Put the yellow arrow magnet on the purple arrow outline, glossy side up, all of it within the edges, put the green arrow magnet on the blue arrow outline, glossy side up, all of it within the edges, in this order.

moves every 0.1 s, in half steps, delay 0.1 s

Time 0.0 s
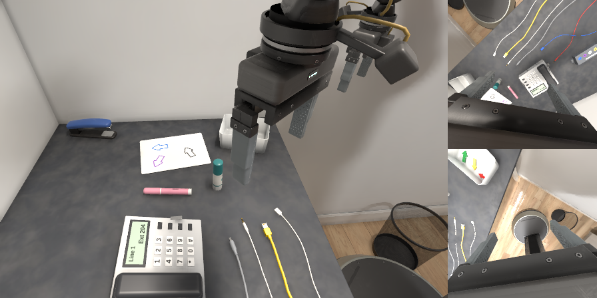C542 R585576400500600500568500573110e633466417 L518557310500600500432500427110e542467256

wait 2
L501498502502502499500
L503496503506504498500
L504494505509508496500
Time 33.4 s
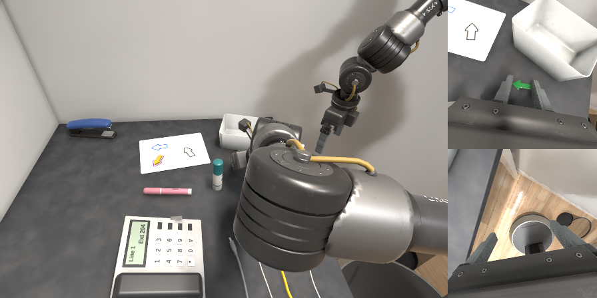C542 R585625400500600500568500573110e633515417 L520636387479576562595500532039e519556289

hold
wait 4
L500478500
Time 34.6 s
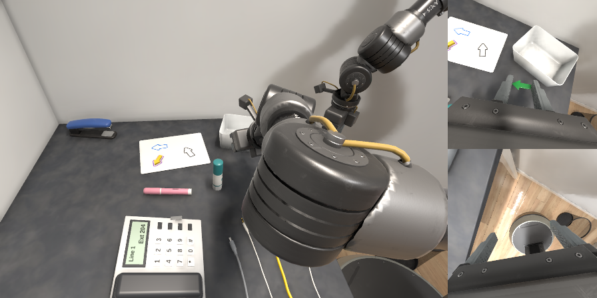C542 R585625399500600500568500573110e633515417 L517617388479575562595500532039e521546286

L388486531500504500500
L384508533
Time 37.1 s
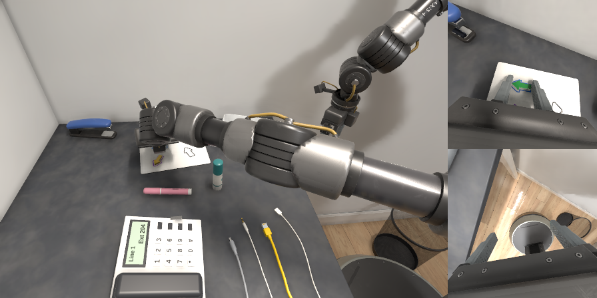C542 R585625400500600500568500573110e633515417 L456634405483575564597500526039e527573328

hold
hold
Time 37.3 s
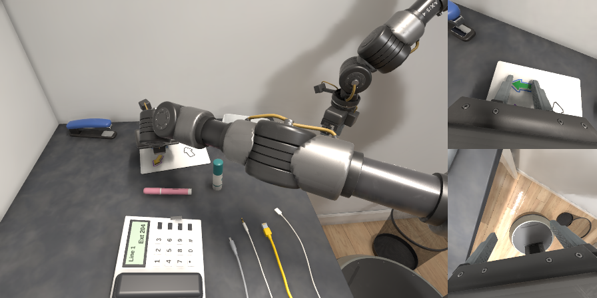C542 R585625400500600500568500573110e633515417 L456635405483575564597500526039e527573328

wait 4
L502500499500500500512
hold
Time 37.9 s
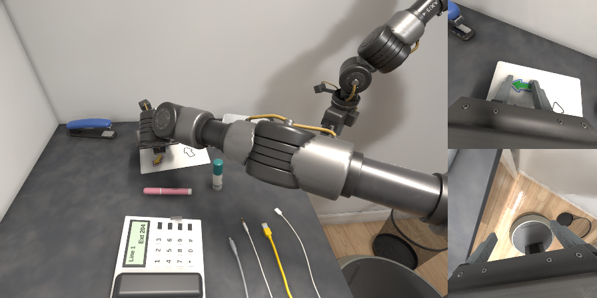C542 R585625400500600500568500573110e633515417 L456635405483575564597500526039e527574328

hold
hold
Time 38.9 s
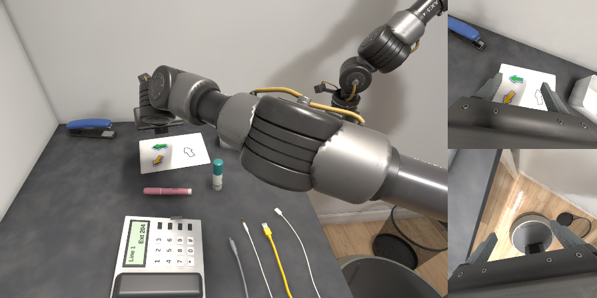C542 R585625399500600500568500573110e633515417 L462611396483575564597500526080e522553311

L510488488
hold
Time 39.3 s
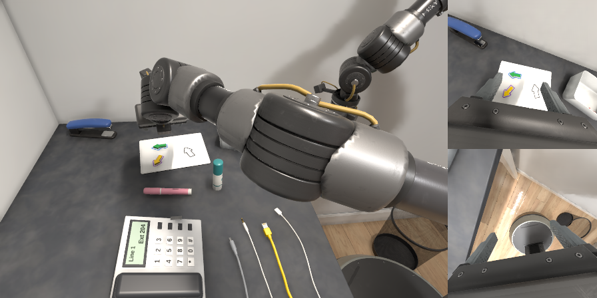C542 R585625400500600500569500573110e633515417 L464608393483575564597500526080e522548304

hold
hold
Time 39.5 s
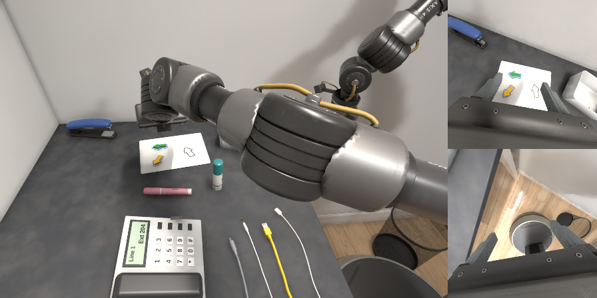C542 R585625399500600500569500573110e633515417 L464608393483575564597500526080e522548304

hold
hold
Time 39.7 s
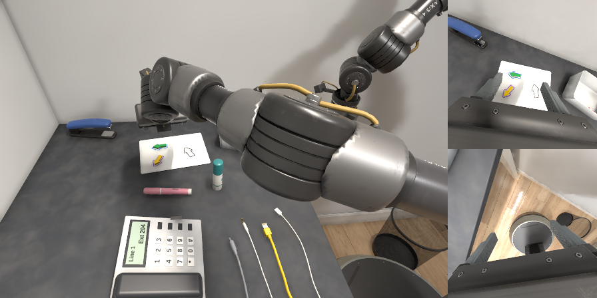C542 R585625400500600500569500573110e633515417 L464608393483575564597500526080e522548304

hold
hold
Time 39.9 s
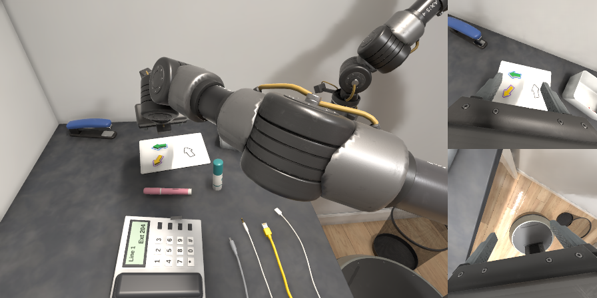C542 R585625400500600500568500573110e633515417 L464608393483575564597500526080e522548304

L500500500
hold
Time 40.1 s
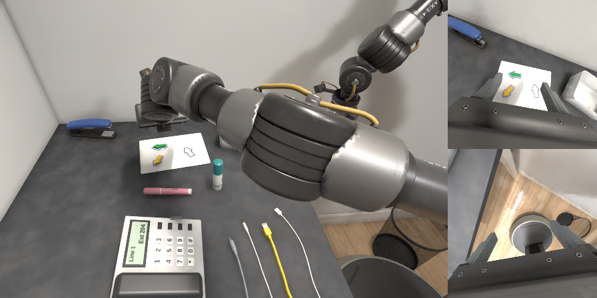C542 R585625400500600500568500573110e633515417 L464608393483575564597500526080e522548304

done
